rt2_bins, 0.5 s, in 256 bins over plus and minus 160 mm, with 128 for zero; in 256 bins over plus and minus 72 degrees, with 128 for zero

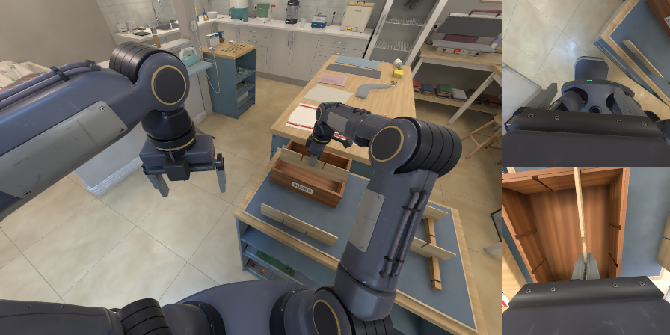R 551 -306 136, 1 1 -100, -81 58 0, 3. L 295 91 355, 0 0 -100, 0 -100 0, 110. Base. Camera 52 -8 667, 68 -6 -73, -9 -100 0

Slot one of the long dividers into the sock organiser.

0 128 128 87 128 128 128 255 128 128 128 128 128 128 0 128 128 128
